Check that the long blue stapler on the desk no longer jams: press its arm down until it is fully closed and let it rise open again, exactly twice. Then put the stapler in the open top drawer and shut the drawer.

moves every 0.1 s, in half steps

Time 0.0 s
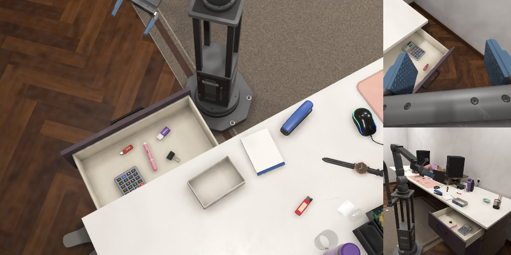C569 R445770437450532419417456534094

R500500500500500500460
R516506497499500497460
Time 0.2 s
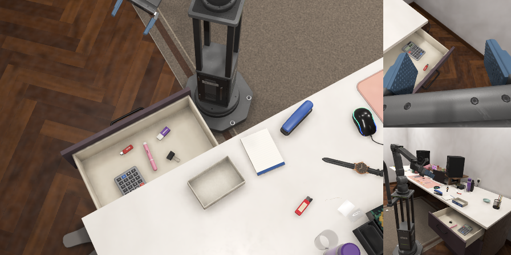C569 R445770437450532419417456534094

R540516489497500490460
R566526481495500483500
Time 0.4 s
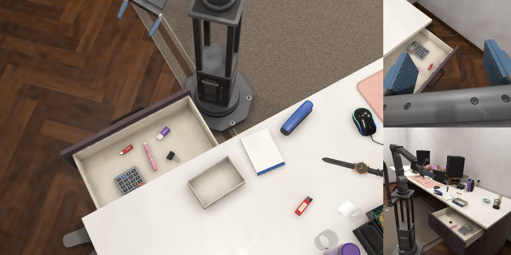C569 R450773435452533419415460535087

R586534478495498479460
R600538476495496477468
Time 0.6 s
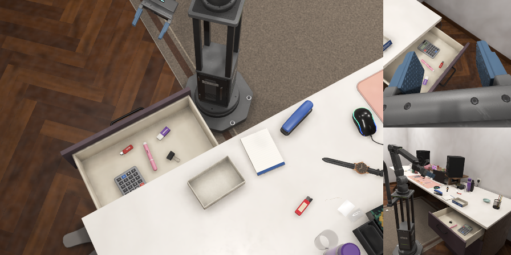C569 R460776433455535418412468535069

R605542473498496476500
R607544472502494475500
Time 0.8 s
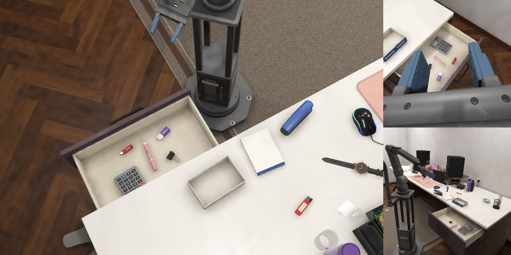C569 R471781430459538417409476534051

R607548472504492476500
R607548472507490475500
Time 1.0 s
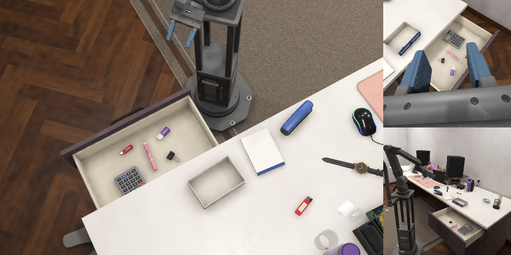C569 R482785427465543417406483531051

R607548472511490476500
R607550472514492479500
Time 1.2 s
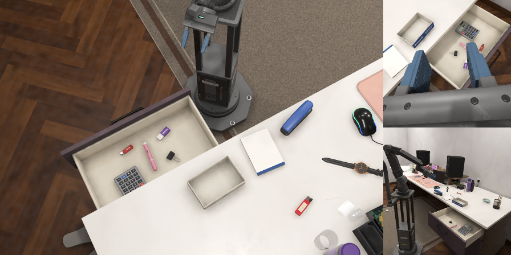C569 R493790425471549418404490527051

R606550472517492481500
R606552472519494483500
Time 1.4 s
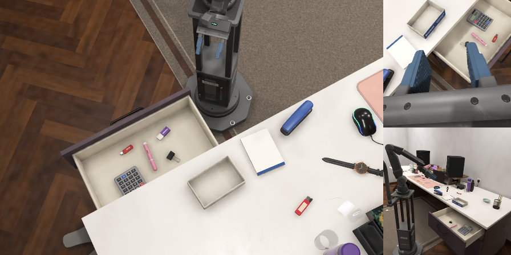C569 R504795422476556420403494525051

R605552473522496486500
R606552476522498491500
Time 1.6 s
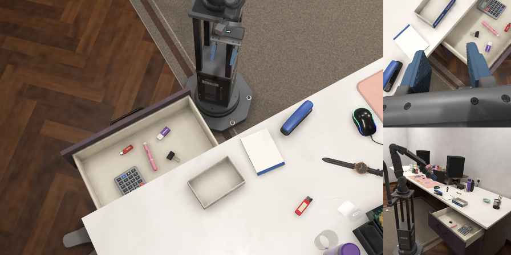C569 R515801420479563425403496524051

R604550475522502493500
R602552475519504494500
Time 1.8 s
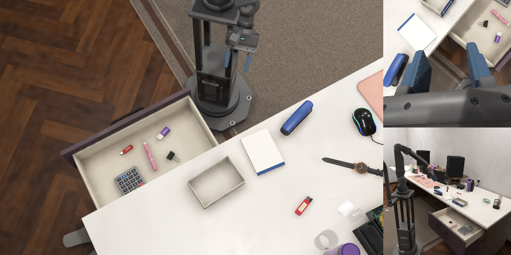C569 R526806417480569430403496525051

R600552476518508496500
R600552476517510500500
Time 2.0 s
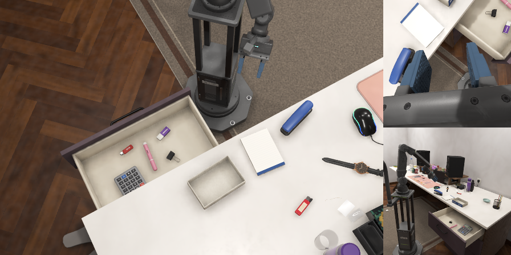C569 R536811415478573436404495528051

R600552476516514502500
R600552476512516502500
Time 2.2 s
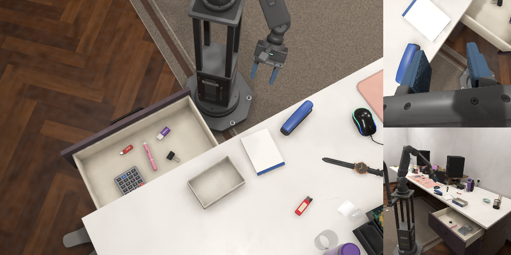C569 R547817412474576441406493533051

R597552477510518501500
R597552477508520501500
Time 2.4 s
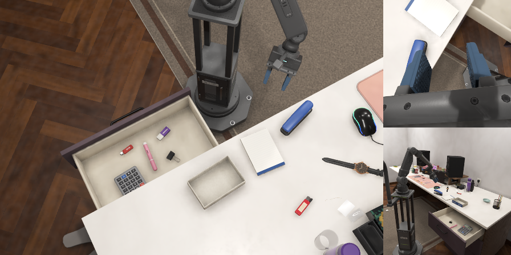C569 R557822410469578446408491539051

R596552475506522500500
R593550476502522501500
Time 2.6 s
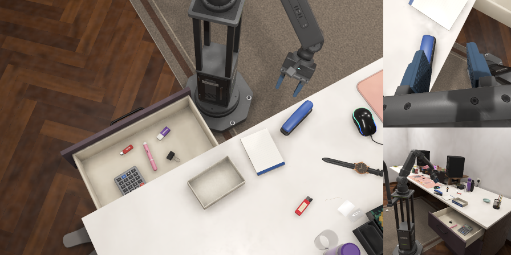C569 R567828407464579450412489546051

R586548478500522500500
R576542482499520497500
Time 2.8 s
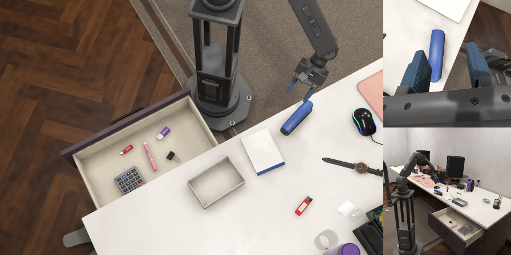C569 R576833405460579453416489553051

R562534486499518497500
R539522491499512497500
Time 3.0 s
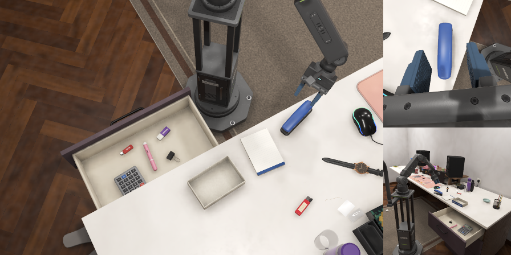C569 R582836404458579455419490558051

R518510496
hold
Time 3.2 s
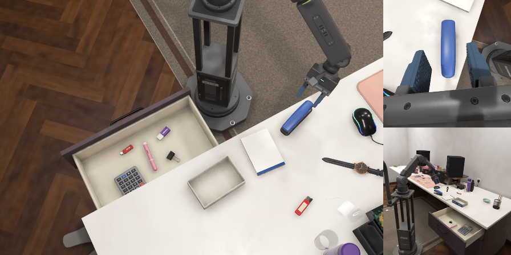C569 R583837404458579456420491559051

hold
R500502500501500498460
R503518503505504493460
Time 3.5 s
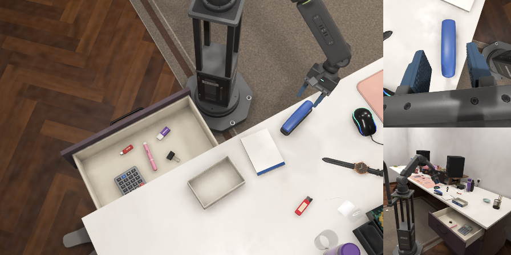C569 R583837404458579456420491559051

R507536509507508487460
R510550514509512482460
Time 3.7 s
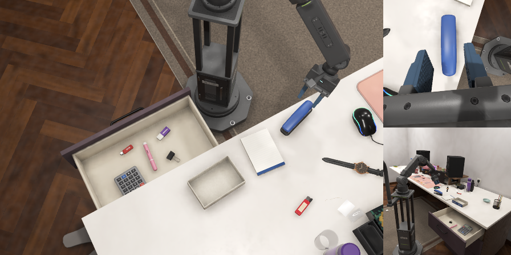C569 R584840405460582459421493561040

R512556515511512481460
R512556515511514481500
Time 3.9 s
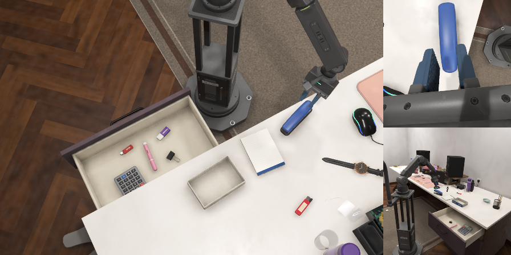C569 R585846406465586464424496565022

R512556515510512482500
R509554512507510486500
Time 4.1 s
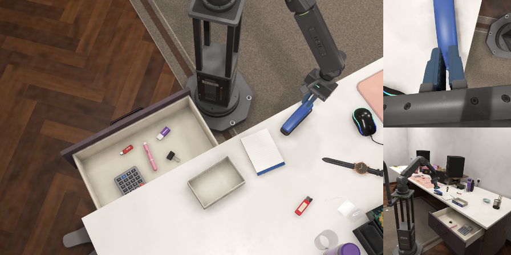C569 R586852408469590469427498568004

R506554508503508491500
R504550506502504494500
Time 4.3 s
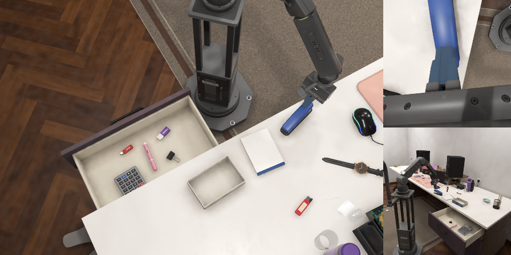C569 R587858409471591471429500570000

R505546504
R505540504
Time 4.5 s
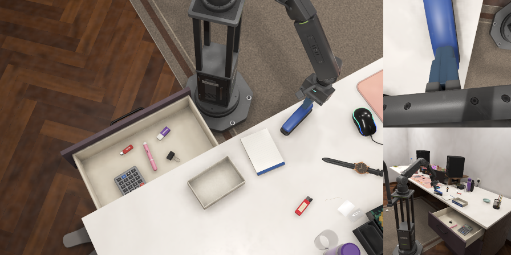C569 R588862409472592472429500571000

R503540503
R502530501
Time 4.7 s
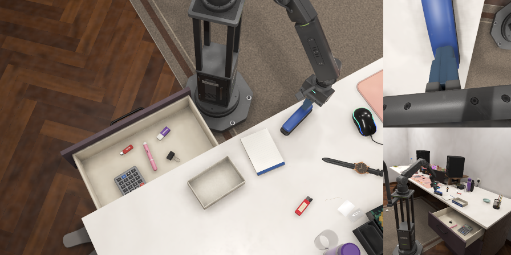C569 R588865410472592471429500570000

hold
R500520500
hold
hold
R500524500
R500528500
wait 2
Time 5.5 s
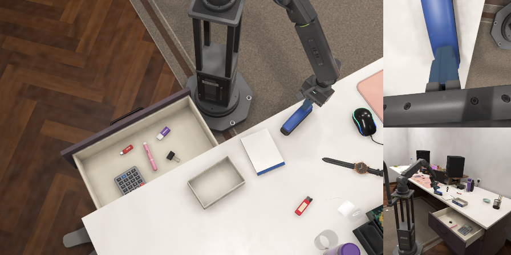C569 R588865410472592472429500570000

R500500500500500500510
R500500500500500500505
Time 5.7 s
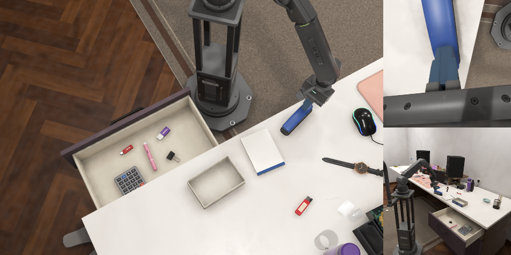C569 R588863410472592472429500571000

hold
hold
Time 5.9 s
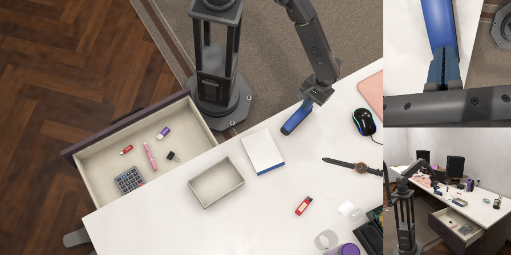C569 R588863410472592472429500571000

hold
R501508498
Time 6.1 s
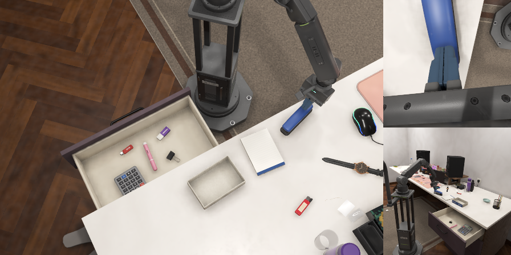C569 R588863410472592472429500571000

R501496498
R499484496
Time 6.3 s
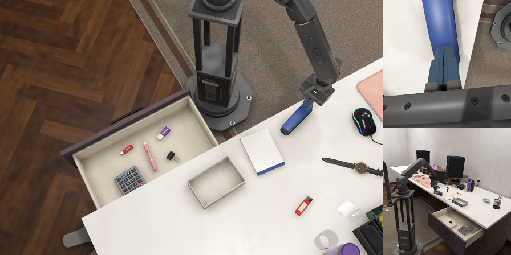C569 R588862410472592472429500571000

R499478496
R499480497
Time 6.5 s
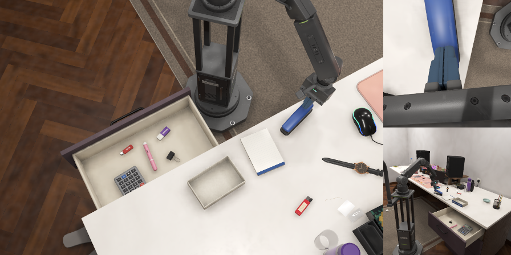C569 R588860409472592472429500571000

R501486498
hold
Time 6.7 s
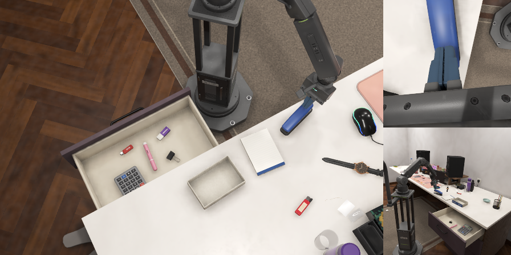C569 R588858409472592472429500570000

hold
hold
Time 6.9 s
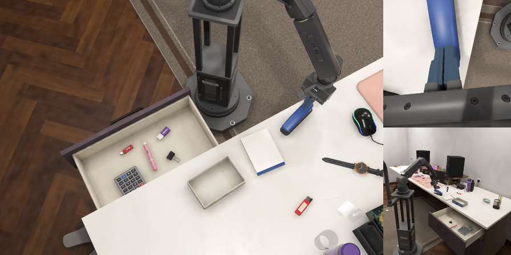C569 R588858409472592472429500570000

R499516502499500502500
R499534504
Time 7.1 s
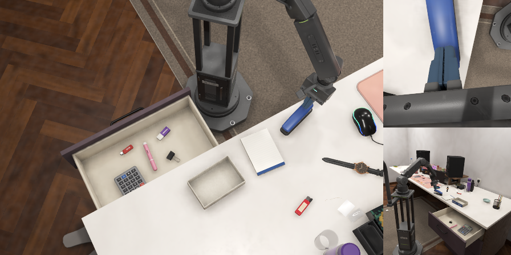C569 R588861409471591471429500571000

R501542504
R501540503
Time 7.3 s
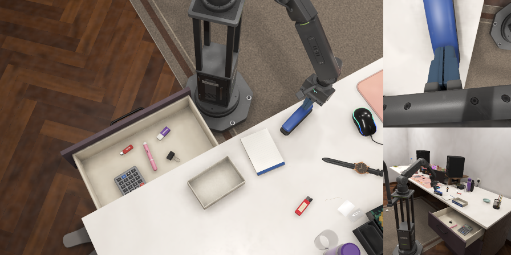C569 R588863410472591471429500570000

R499532502
hold
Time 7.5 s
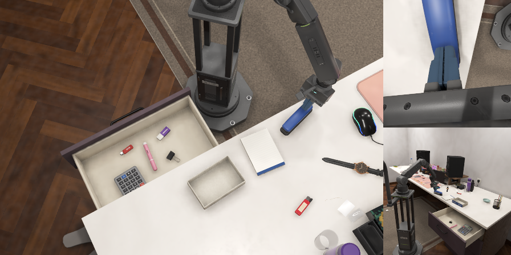C569 R588865410472591471429500570000

hold
R496512499
R494496498
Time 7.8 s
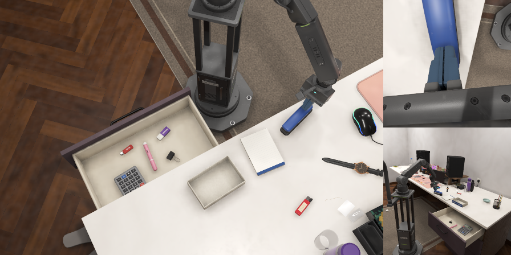C569 R588864410472592471429500570000

R493476495
R493468495
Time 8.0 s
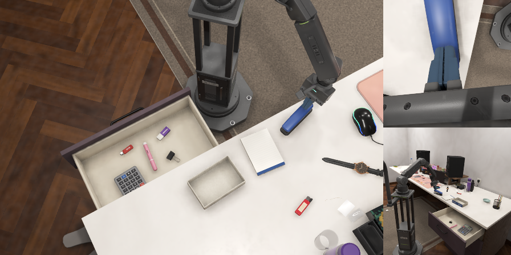C569 R588860409472592471429500571000

R494468498
R498478499
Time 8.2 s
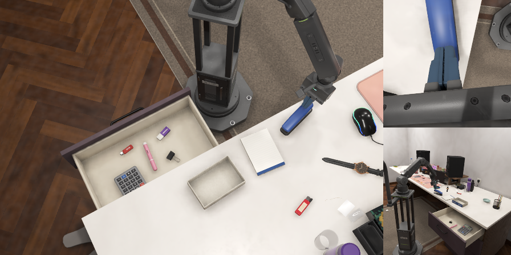C569 R587858409471591471429500570000

hold
hold
hold
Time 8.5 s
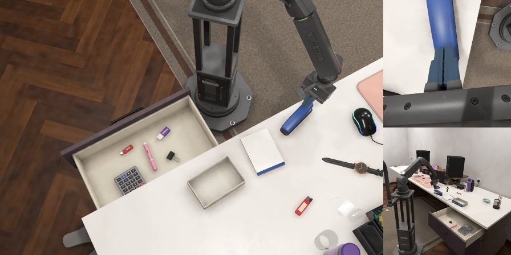C569 R587857409471591471429500570000

R492498493500500500540
R484498484499500502540
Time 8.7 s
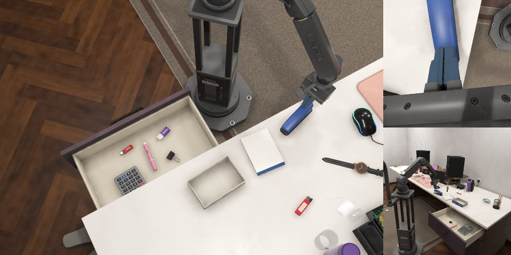C569 R586857408471591471429500571000

R479500480499500502540
R479500480500500500540
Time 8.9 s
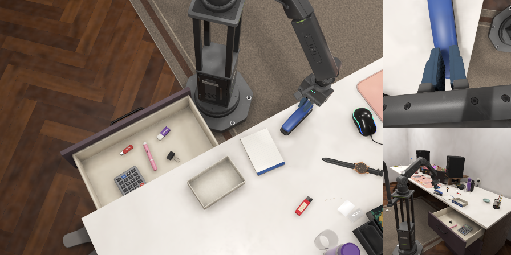C569 R584857406471591471429499570015

R479500480501500498540
R481500481500500500540
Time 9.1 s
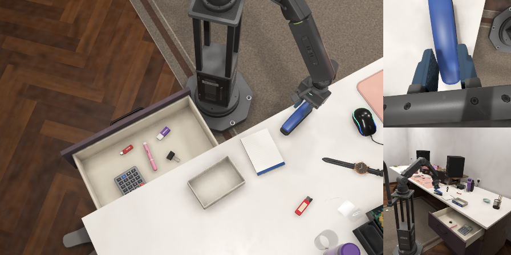C569 R582857404471591471429500571033

R481504481500500500537
R483510483
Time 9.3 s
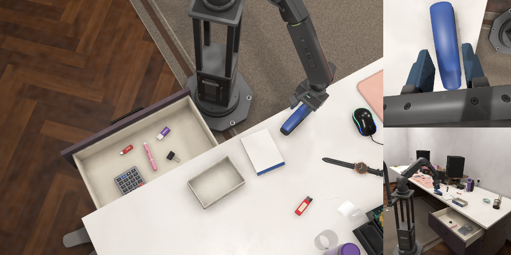C569 R580857402471591471429500571044

R489518488
R494524494
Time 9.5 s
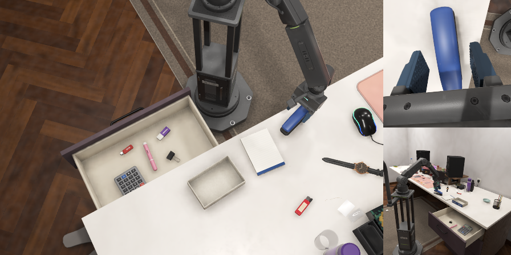C569 R579860401471591471429500571062

R497538497
R498550499
